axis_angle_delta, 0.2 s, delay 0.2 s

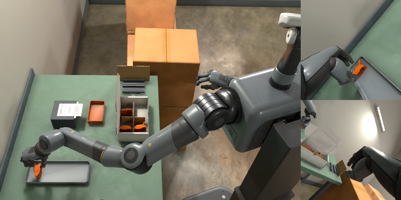R 420 36 205, 53 43 -73, 42 62 66, 14, tips 17 31 124, 25 62 124, 6 62 124, -13 40 67. L 324 831 90, -10 4 -99, -51 -86 2, 37, tips 16 -20 123, 26 -74 125, 6 -74 125, -13 -40 66. Base. Camera -468 654 1332, 60 -24 -77, -35 -94 3

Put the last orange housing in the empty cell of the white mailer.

right position: 0.0 0.0 0.0; rotation: 0.80 0.40 0.45 0.1; gripper: 1.4; thumb: 0.0 0.0 0.0; index: 0.0 -0.1 0.0; middle: 0.0 0.0 0.0; ring: 0.0 0.0 -0.1
left position: 0.6 1.4 -1.0; rotation: -0.31 0.62 0.72 9.8; gripper: 3.8; thumb: 0.0 0.0 0.0; index: 0.0 0.0 -0.1; middle: 0.0 -0.1 -0.1; ring: 0.0 0.0 0.0
base: 0.0 0.0 0.0
